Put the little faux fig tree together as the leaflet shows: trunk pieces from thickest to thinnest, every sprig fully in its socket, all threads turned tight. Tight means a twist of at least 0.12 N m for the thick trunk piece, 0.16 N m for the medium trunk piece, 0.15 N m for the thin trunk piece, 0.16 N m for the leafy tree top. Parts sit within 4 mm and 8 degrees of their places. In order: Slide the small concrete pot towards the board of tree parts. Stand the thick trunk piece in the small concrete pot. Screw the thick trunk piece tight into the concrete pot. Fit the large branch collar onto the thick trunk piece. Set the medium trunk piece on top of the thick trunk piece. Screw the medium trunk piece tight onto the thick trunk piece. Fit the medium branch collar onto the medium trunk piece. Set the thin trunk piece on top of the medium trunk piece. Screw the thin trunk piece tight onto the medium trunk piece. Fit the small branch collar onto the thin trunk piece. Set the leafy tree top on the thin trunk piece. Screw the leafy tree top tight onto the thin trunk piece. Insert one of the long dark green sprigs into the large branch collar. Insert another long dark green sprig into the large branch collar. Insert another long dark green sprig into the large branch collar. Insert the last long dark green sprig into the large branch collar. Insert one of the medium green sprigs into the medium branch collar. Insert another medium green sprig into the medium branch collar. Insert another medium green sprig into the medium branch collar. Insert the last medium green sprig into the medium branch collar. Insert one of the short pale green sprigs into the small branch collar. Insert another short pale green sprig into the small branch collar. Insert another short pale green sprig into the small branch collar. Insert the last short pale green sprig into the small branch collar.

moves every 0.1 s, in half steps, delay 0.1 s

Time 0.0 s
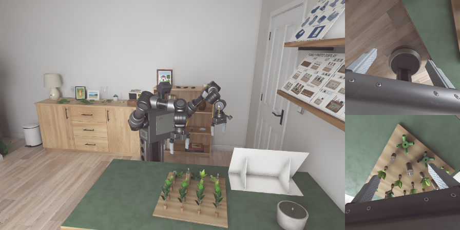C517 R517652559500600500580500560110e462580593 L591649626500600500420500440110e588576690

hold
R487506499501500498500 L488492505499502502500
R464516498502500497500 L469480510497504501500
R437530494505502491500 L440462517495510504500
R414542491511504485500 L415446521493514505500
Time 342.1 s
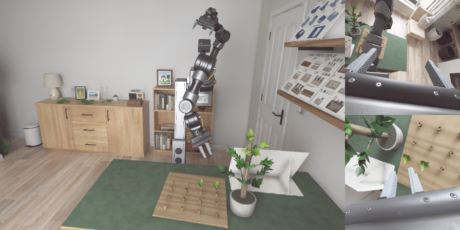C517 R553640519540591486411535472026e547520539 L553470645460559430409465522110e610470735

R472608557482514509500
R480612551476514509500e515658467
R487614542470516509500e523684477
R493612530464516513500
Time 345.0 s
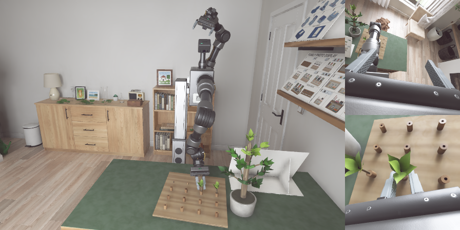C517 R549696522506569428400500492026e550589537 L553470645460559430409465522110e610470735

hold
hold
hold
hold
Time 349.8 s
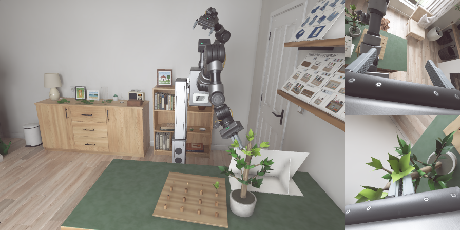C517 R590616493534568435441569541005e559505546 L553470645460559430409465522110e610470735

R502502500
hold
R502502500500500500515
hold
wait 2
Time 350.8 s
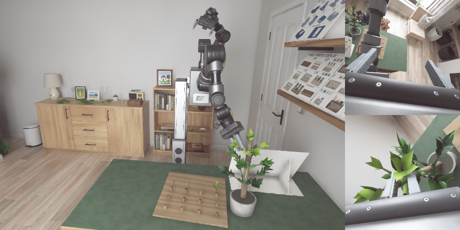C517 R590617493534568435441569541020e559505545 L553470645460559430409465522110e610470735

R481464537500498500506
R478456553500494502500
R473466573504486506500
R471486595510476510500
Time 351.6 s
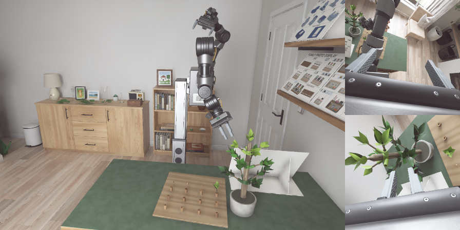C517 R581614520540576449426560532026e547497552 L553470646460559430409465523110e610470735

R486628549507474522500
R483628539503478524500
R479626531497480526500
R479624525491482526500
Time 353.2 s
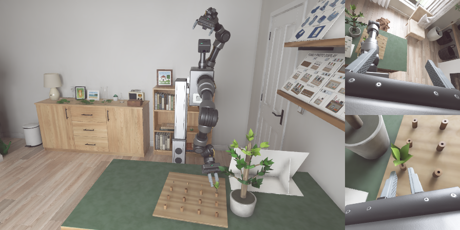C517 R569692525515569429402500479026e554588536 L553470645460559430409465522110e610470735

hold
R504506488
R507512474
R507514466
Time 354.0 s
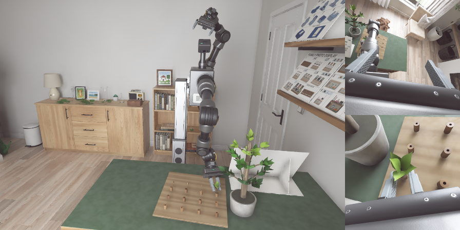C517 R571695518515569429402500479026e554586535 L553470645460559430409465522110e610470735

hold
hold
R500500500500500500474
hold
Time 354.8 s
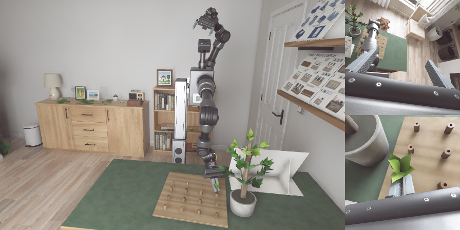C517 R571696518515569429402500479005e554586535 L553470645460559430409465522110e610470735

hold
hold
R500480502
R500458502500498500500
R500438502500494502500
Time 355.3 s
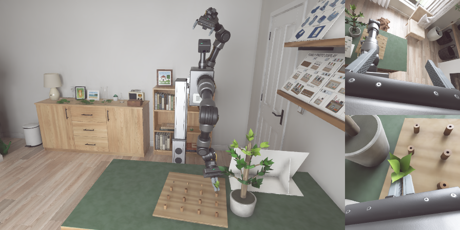C517 R571693518515569429402500479005e554585535 L553470645460559430409465522110e610470735

R500426504502488506500
R500408508502472512500
R502396512501456516500
R506386514499442520500
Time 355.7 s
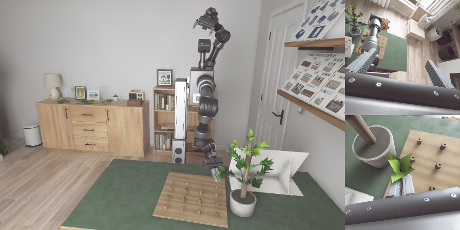C517 R571677519520571433406494465005e552572532 L553470645460559430409465522110e610470735

R513384518497434522500
R521388519493430524500
R529394521489430524500
R539396519483430525500e499386516
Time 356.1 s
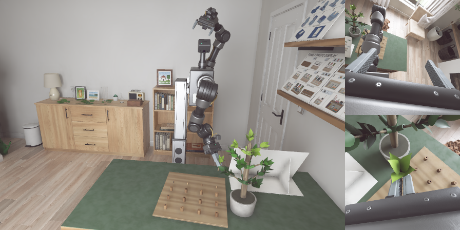C517 R574654523537574443433479429005e550551531 L553470645460559430409465522110e610470735

R547396514477430523500e495390524
R554398508471434519500e499398528
R560394500465434515500
R566396490460440511500
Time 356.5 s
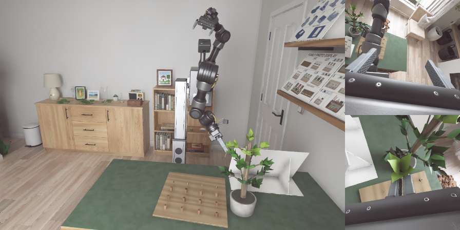C517 R584633525550571451477457413005e550528535 L553470645460559430409465522110e610470735

R569398478458444507500
R563410464462450501500
R554426452464456497500
R536460449472466497500
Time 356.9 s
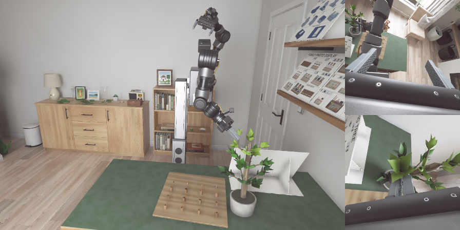C517 R597613520566560455511433426005e551511543 L553470645460559430409465522110e610470735

R518490453482478499500
R507502470490490498500
hold
hold
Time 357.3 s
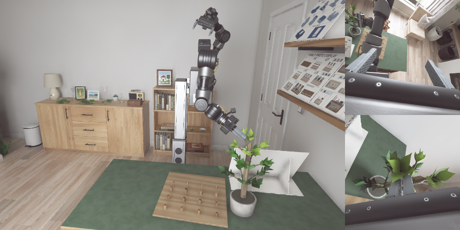C517 R600610512572554457519425437005e550511543 L553470645460559430409465522110e610470735

R500498504500500500500
hold
hold
R500506494
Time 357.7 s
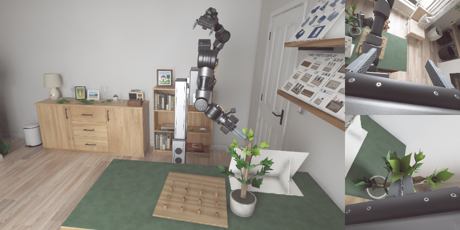C517 R601610512572554457519425437005e550511543 L553470645460559430409465522110e610470735

R498510490
R500512486
R500512486
R501516482
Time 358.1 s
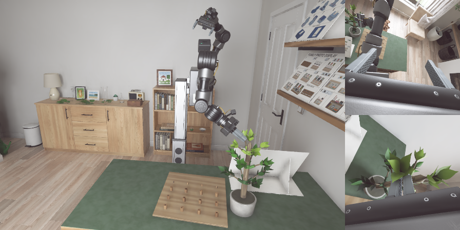C517 R600612510573554457519425437005e550513542 L553470645460559430409465522110e610470735

R501518478
R501518478
R499516482
hold
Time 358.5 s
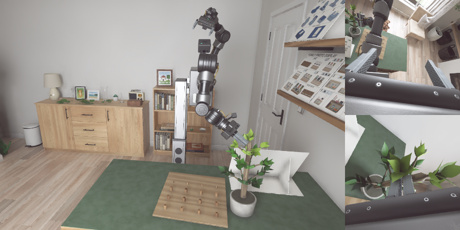C517 R601615506573554457519425437005e550516540 L553470645460559430409465522110e610470735

hold
hold
R500502498
hold
R500502498500500500515
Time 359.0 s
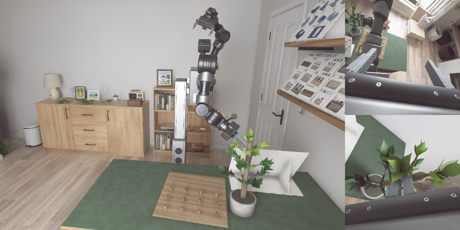C517 R601616505573554457519425437005e550518540 L553470645460559430409465522110e610470735

hold
hold
hold
R492492506
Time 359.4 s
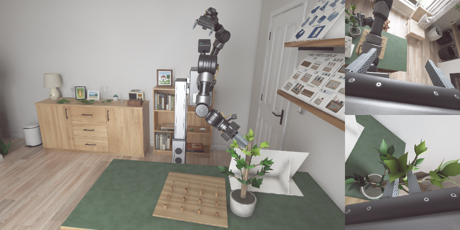C517 R601616505573554457519425437020e550518539 L553470645460559430409465522110e610470735

R477480517
R461468523
R447462526498502502500
R427454519498506508540e497454526
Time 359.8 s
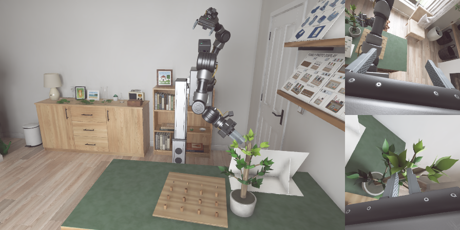C517 R595612508572554457519425437020e549515541 L553470645460559430409465522110e610470735

R406446507496512512540
R394446488493518518540
R387452466491524524540
R388466448491524528537
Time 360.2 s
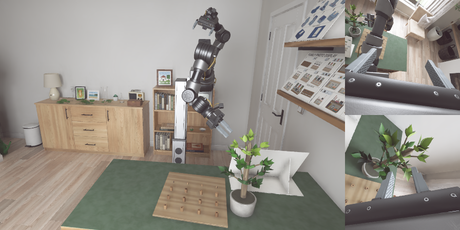C517 R576602508562559448521424438047e547504548 L553470645460559430409465522110e610470735

R398482440493520524500e518484509
R416494445495514518500
R437494460
R457494477498504504500
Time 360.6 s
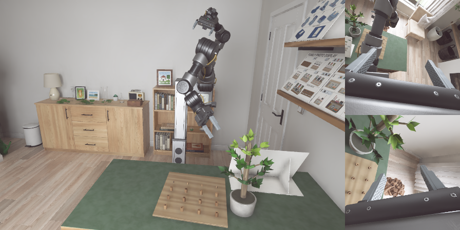C517 R556598497546565439524425439076e550499551 L553470645460559430409465522110e610470735

hold
R494498502
hold
hold
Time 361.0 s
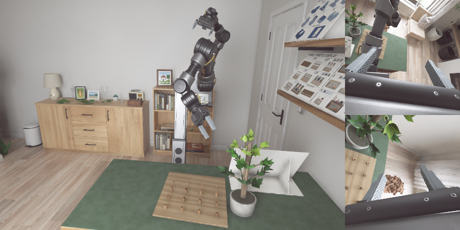C517 R552597495544565438524425439076e548499551 L553470645460559430409465522110e610470735

hold
hold
R500500498
R500500498
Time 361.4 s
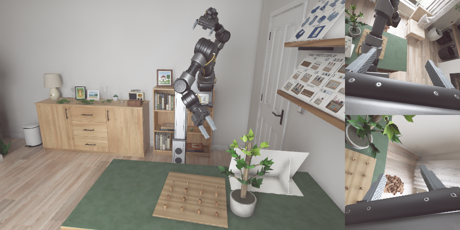C517 R552597495544565438524425439076e548499551 L553470645460559430409465522110e610470735

hold
hold
hold
hold
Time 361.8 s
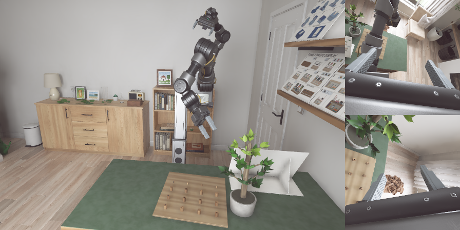C517 R552597495544565438524425439076e548499551 L553470645460559430409465522110e610470735

hold
hold
hold
hold
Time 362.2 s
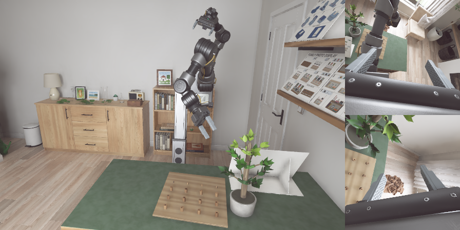C517 R552597495544565438524425439076e548499551 L553470645460559430409465522110e610470735

hold
hold
hold
hold
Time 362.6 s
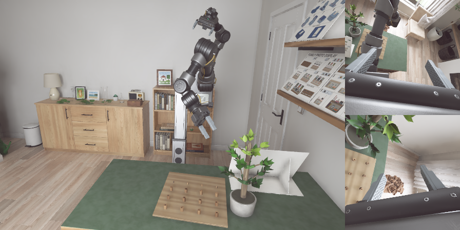C517 R552597495544565438524425439076e548499551 L553470645460559430409465522110e610470735

done
